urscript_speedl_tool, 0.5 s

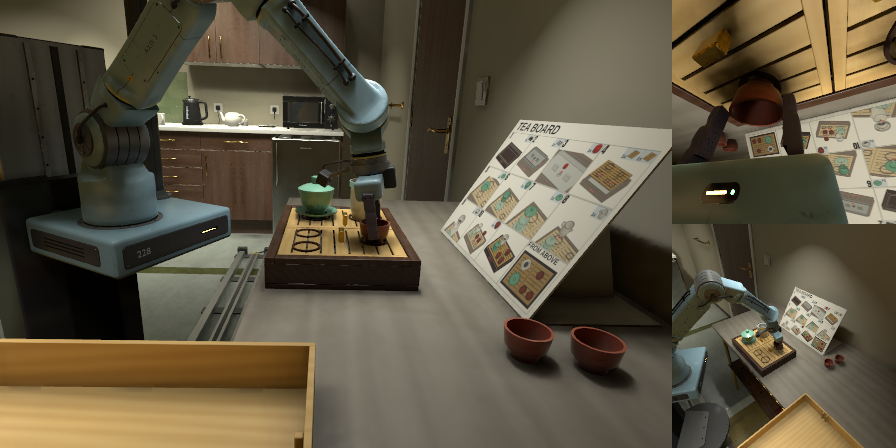R 80 194 697, 17 98 -2, 17 -1 98, 67. Base. Camera 1098, 1 28 96, 100 -3 0

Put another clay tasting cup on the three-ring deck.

speedl(in_tool([-0.030, -0.016, -0.053, 0.00, -0.02, 0.02]), a=5)
rq_move(17)
set_base([0.000, 0.000, 0.000])
